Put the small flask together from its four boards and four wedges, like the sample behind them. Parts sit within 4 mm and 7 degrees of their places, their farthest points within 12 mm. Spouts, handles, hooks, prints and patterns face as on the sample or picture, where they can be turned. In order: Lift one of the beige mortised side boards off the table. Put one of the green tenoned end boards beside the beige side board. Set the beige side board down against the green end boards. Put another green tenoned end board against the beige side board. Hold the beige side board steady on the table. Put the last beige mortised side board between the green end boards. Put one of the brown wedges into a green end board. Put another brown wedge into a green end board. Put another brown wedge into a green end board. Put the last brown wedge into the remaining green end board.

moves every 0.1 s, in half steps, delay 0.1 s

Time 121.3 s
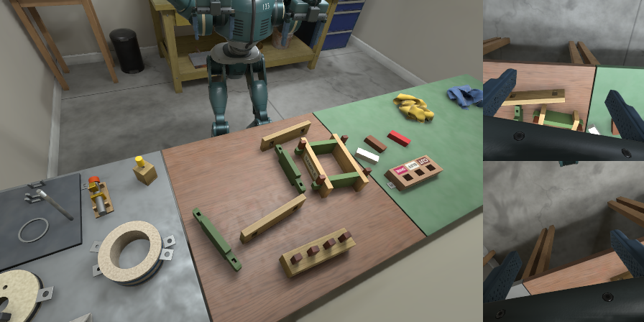C551 R486595468500600500597500523110e419553500 L561590462500600500597500524110e605549522

hold
B502499501
B506495504
B512491507
B519486511
B526481515
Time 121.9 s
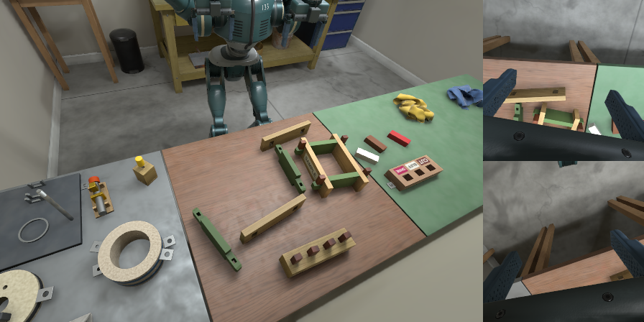C551 R486595464500600500597500525110e418553496 L561590459500600500597500525110e604548521

B532477519
B537474521
B541471524
B545468526
B549465528
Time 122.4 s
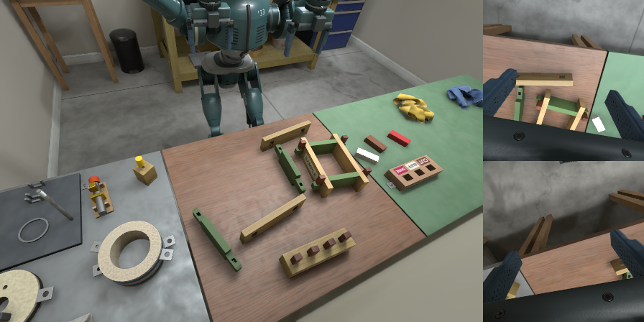C551 R486595441500600500595500532110e416553470 L562590442500600500595500532110e600548507

B551464529
B552463531
B552463531
B553463531
B552464530
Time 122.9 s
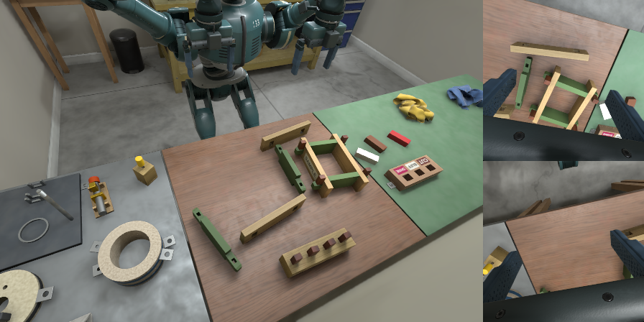C551 R489595407500600500591500542110e416553429 L564590416500600500590500543110e595549486

B550465529
B547467527
B544469526
B539472523
B535475521
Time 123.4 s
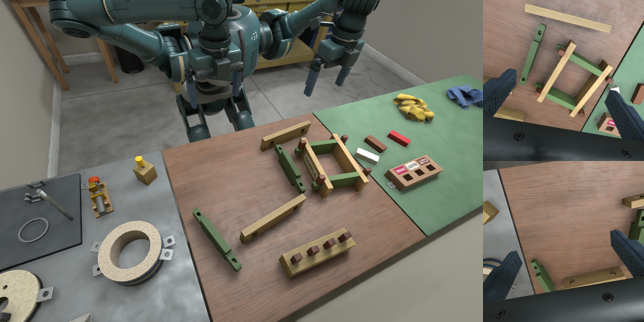C551 R495596376500600500586500551110e421553390 L569590393500600500586500552110e592548465

B530478517
B524483514
B518487510
B511492507
B505496503
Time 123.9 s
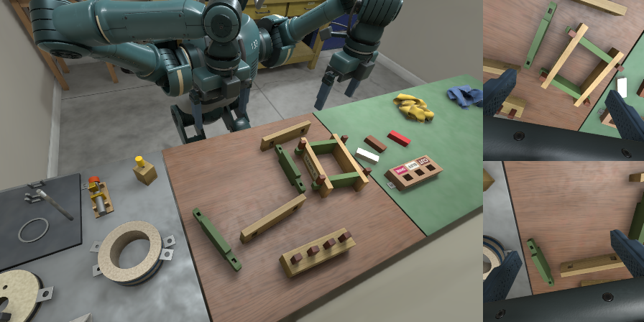C551 R499596360500600500583500556110e425553368 L572590381500600500583500556110e592549453

hold
hold
hold
hold
R507510489502510501470
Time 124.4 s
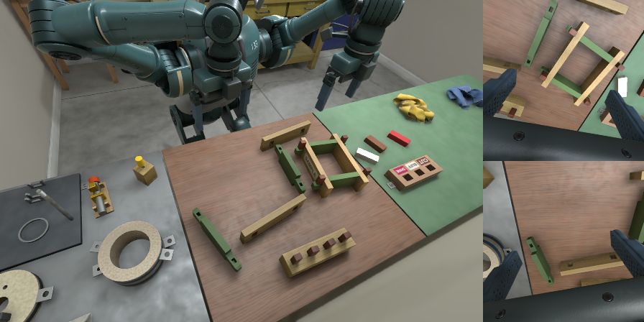C551 R500595360500600500583500556110e426553366 L573590380500600500583500556110e592549452

R516522479505524503500
R527540461513544505500
R539556446517562506500e549506478
R549568432521576506500e559512472
R557574426522584502500e558532461
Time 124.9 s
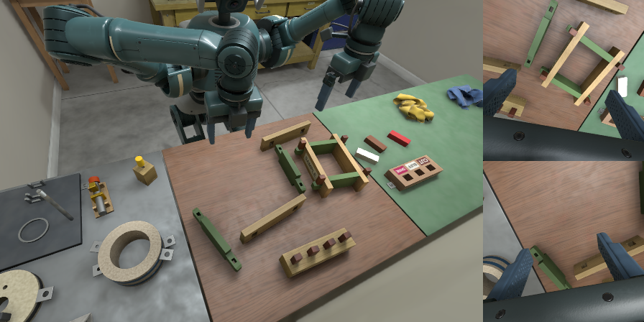C551 R506605350497599510597500522080e433554363 L573590380500600500583500556110e592549452

R561578423523588498500e551552454
R562578421524588496500e544558458
R564576422523588492500e535566460
R562576421520584487500
R556572428516576486500
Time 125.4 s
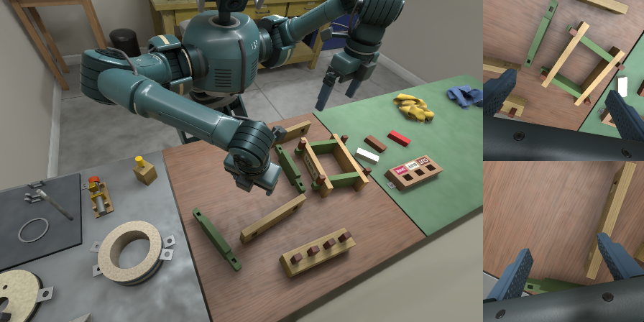C551 R522625330516595527584501446080e446566352 L573590380500600500583500556110e592548452

R547564440512562487500
R533548459506542491500
R519532476502524494500
R509514490499510496500
hold
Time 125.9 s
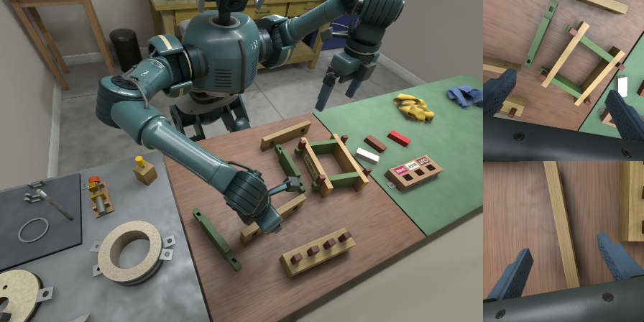C551 R531639319534591524556501417080e451577348 L573590380500600500583500556110e592548452

hold
R500498500500500500500
R500502500500500500460
R505518505500500500460
R513540512500500500460
R524564519500502500460
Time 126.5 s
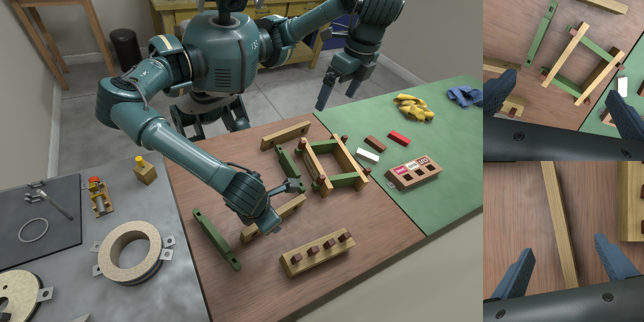C551 R531639319535591523555500417074e450578347 L573590380500600500583500556110e592548452

R529580522500500500460e526524494
R524568519500500500460
R516544510500500500460
R507520504498500499467
hold
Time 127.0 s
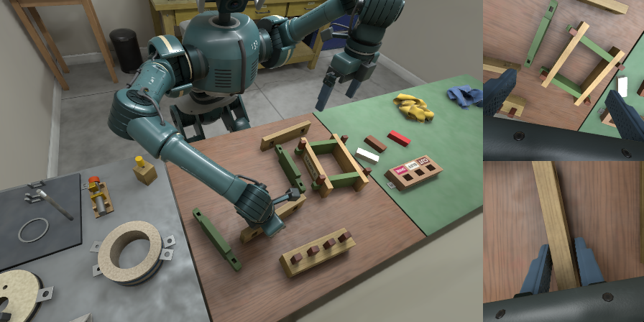C551 R537655323535591523555500417029e456583346 L573590380500600500583500556110e592549452

R500500500
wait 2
R500498500
R500488500
R500470500
R500438500
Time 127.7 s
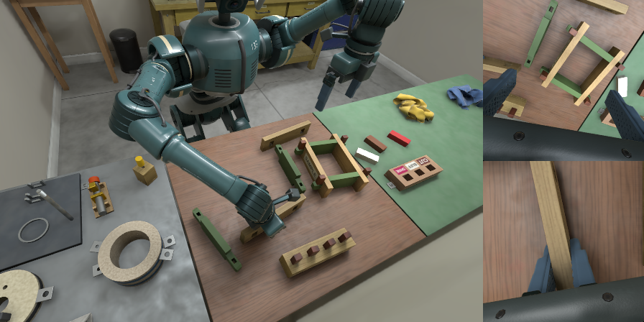C551 R537657324535591523555500417017e456583346 L573590380500600500583500556110e592549452

R500412500
R500398500
R500404500
R500428500e503468511
R502456501
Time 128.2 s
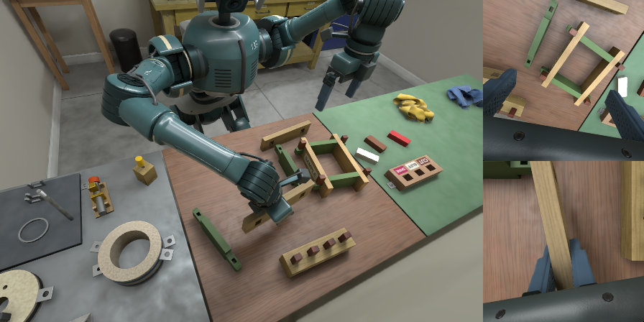C551 R537635323535591523555500417017e454575348 L573590380500600500583500556110e592549452

R500480500
R500492500
hold
hold
hold
B496496496
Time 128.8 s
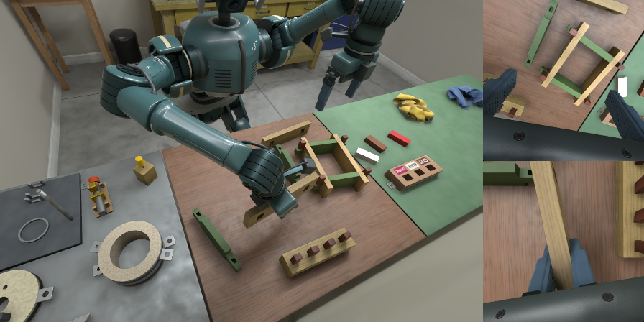C551 R538629323535591523555500417017e454572350 L573590380500600500583500556110e592549452

B489489488
B481480480
B476474473
B472470469
B470468467
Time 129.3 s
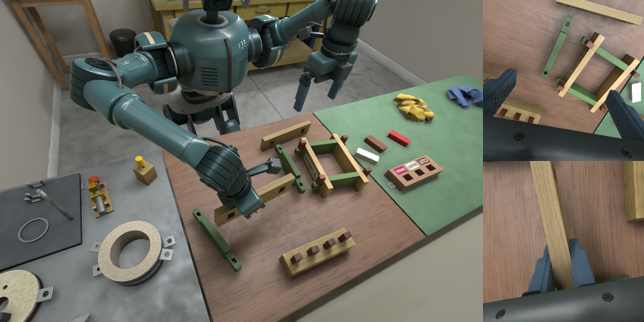C551 R517629323536591520550500413017e439572353 L556590377500600500586500551110e582549448

B470469468
B474473471
B479478477
B485484484
R502500501 B493492492
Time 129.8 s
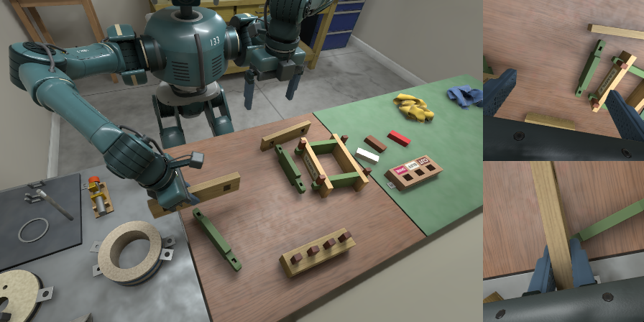C551 R483629325538591517540500409017e406572364 L526590375500600500591500542110e559549442

B499496495
B500492491
B499483483
B497474475
B497469470
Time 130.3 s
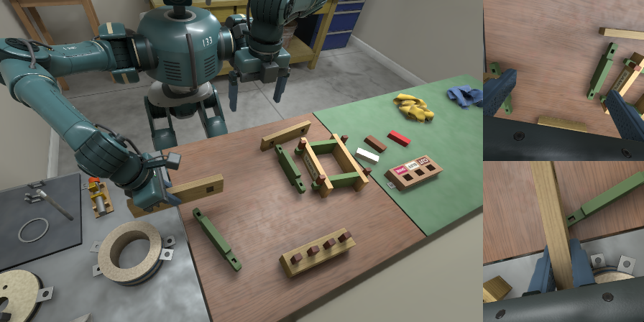C551 R471629323539591515537500407017e397572365 L517590371500600500592500538110e552549438

B496468468
B496468468
B496470471
B497475475
B498482482
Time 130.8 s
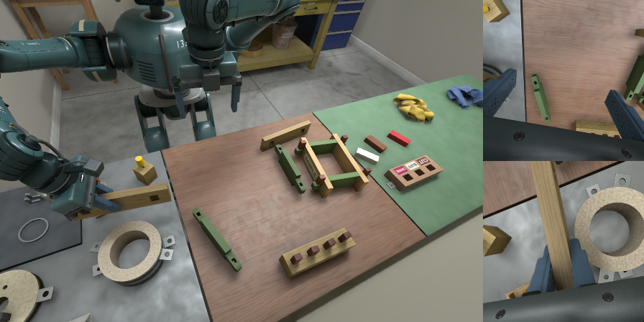C551 R438629318541591511526500403017e369572368 L489590361500600500596500527110e532549424

B499491490
hold
hold
hold
hold
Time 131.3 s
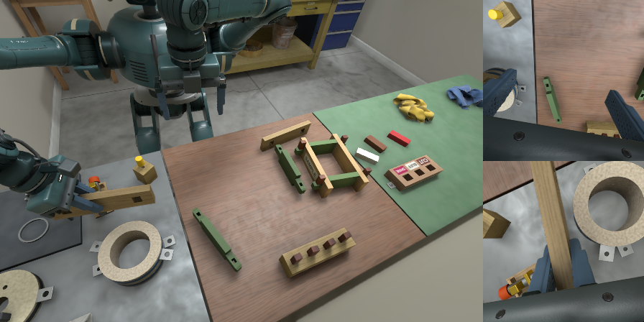C551 R431629317541591510524500403017e361572370 L483590359500600500597500525110e525549420

hold
R500488515 L501504496502490501470
R500476531 L502510492504476501500
R496468561 L502518486507458504500
R495468590 L501524480511442505500
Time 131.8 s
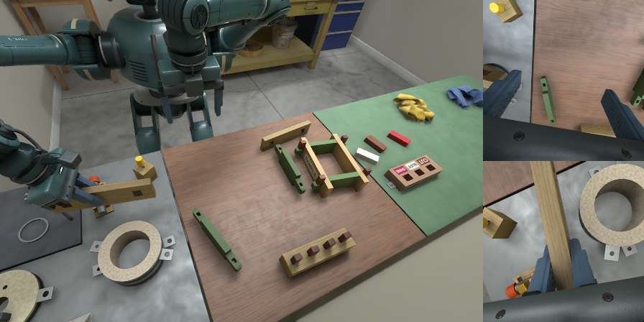C551 R431626322541591509523499403017e359570372 L483592358499600502593500536095e525549419

R496476619e437466550 L501530473513428507500e487512480
R496488633 L501534471512420509500e492512483
R495502629e439498542 L502534469509416513500e501514488
R495512612 L500536467509416515500e506516491
R496518580 L501536465507416514500e512512495
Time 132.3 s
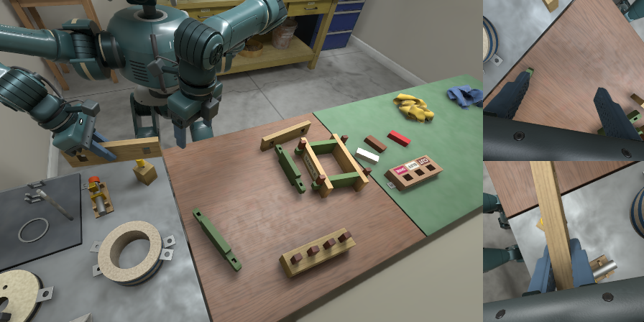C551 R430623352541591509523499403017e343564383 L484600350486599507549500587080e523552414

R497516551 L501534463504416516500e516510500
R500510525 L501534463500416516500e519504507
R500504508 L504536462498416516500e527510509
L504532462496418515500e530510510
L504534460494416515500e529510510
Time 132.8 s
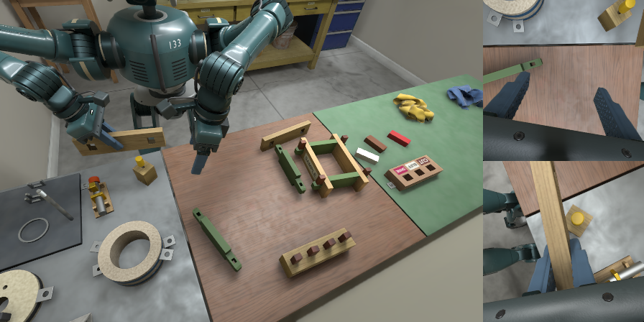C551 R429626362541591510523500403017e339565386 L484609341471595492476500597080e527555414

L507534458492416514500e522504512
L509534459490416514500e516504508
L511534459487416511500e509502504
L511534459485416509500e502504499
L513532460486416507500e492504490
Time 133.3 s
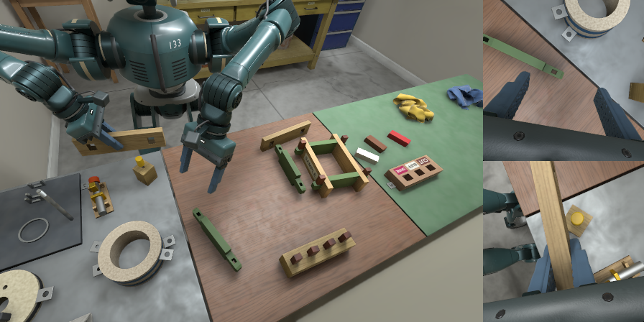C551 R429626362541591510523500403017e339565386 L486618330477590463415501553080e532557416

L514532462484414506500e480506480
L516534463482414504500e470510473
L517534465484416500500e463522461
L520534464484416498500e452532452
L519534468483420495500e438532451
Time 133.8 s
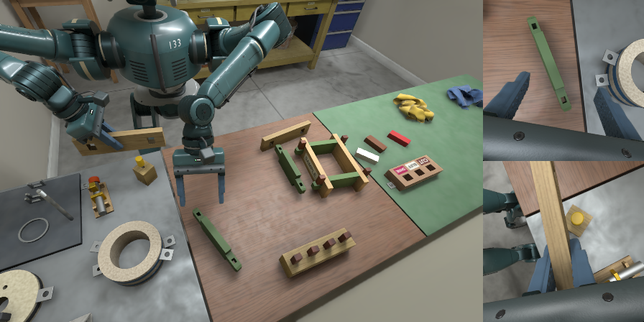C551 R429626362541591510523500403017e339565386 L491627320512583445402501480080e527560410

L515538475485430494500e440538453
L513538483489446495500e450540460
L509536490495468497500
L505526495499484498500
L502514499
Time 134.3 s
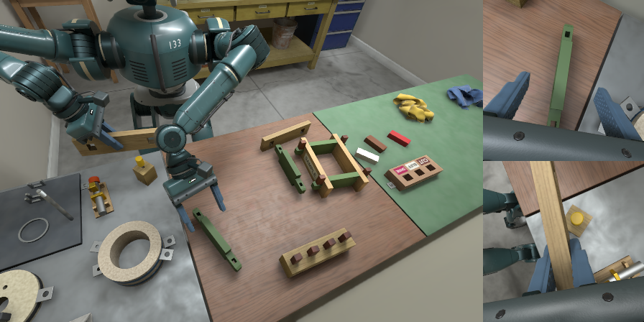C551 R429626362541591510524500403017e339565386 L494637315541577451423500437080e514569399

hold
hold
hold
L506514491498500499460
L516532479498500499460e509536488
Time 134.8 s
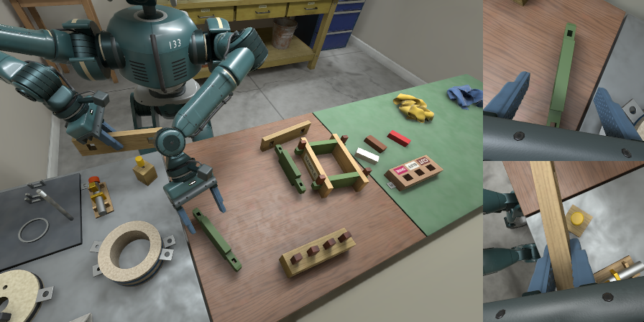C551 R429626362541591510524500403017e339565386 L494638315542577451423501436080e513571399

L530556464499500502460e513562481
L538568456499500502460
L530558462500500500460
L519536476500502500460
L509514490498502499461
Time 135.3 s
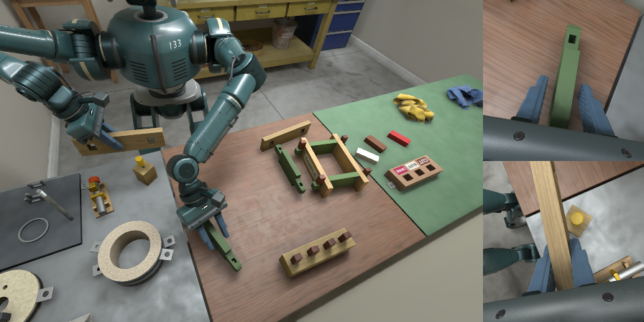C551 R429626362541591510523500403017e339565387 L501652306541577451424500435034e514584394

L503504497498500499500
hold
hold
hold
R502498499 L500498500
R512492495500506500500 L502488501500502500500
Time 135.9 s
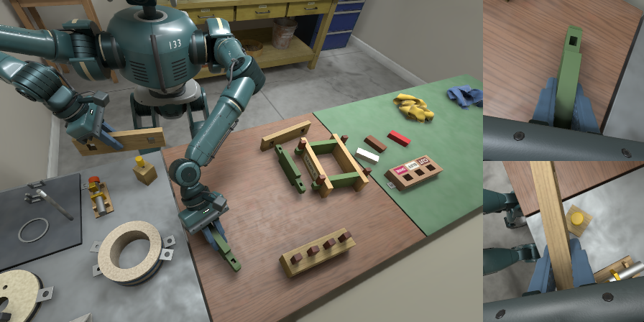C551 R429626362541591510524500403017e339565386 L502653305541576450423500436017e513586394

R524486488500512500500 L504472501500504500500
R550482476500524500500 L511446505500516500500
R572484463500534500500 L520426511500528500500
R596488451500540500500 L533402517500544500500
R605494445498544499500 L540392523502558501500
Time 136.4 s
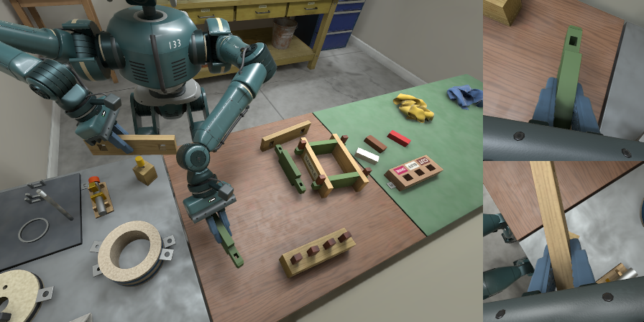C551 R439623357542591503508500400017e348560384 L504643306536576446417500445017e520579398

R610498442498548499500 L545386524500566500500
R610500442498548499500 L547388527500568500500
R608508443501548498500e632480493 L546402529500568500500
R602520444501548498500 L548426531500568500500
R592542448498548499500 L553472533500570500500
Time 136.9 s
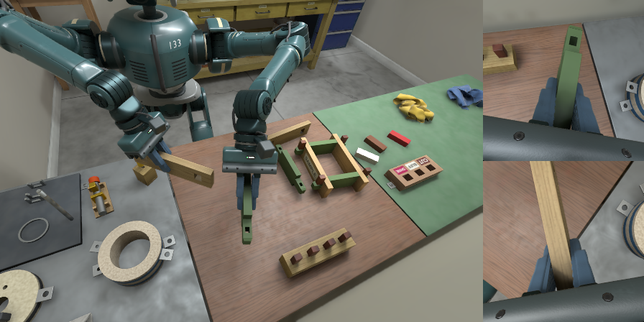C551 R470623341539591484462500407017e379552379 L517613314497576435400500505017e545571417

R582560453498546499500e610536490 L557522536500570500500
R571578457498546499500e594560479 L560564538499570498500
R564588461501544498500e583578474 L559588542499570498500
R549586471500536500500e566578478 L537590539498562499500
R534572480498526499500e546568483 L510574532498550499500
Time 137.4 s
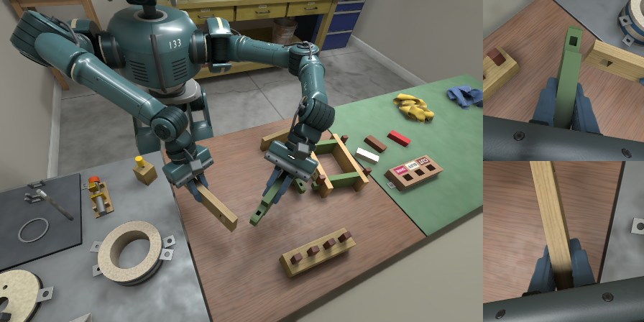C551 R489639331530591471432499427017e408563376 L531622323463576447418500557017e558587426

R518550488498516499500e524550488 L482552522501534498500
R506532493e509532490 L463538513501520498500
R501514496500502500500 L464526505
L477516502
R499498502 L489506501500500500500
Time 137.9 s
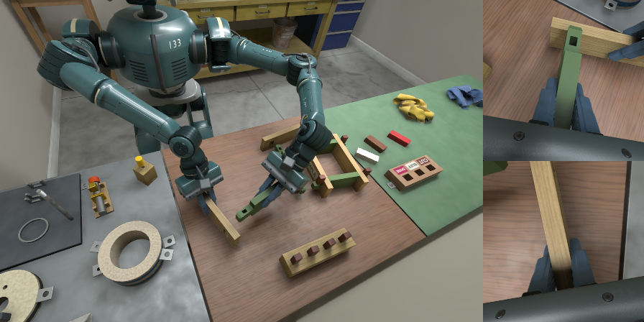C551 R494651327526591467422499437017e414575373 L526636328450576459437501578017e559595426

L496502501
hold
hold
R500504500 L500514500
R500508500 L500530500
R500514500 L502550501
